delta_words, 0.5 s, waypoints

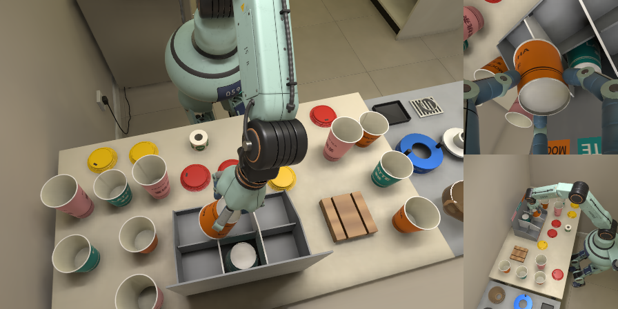R -7 605 201, -28 96 -8, 53 9 -84, 56, tips 0 -34 146, 32 18 146, -32 18 146. Base. Camera 823, 0 88 48, 100 0 0

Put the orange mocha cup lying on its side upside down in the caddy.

R left 67 down 8 near 91 tipnear 4 cw 21 tipright 20 close 15t500501500i496499499m504498499 B500500500
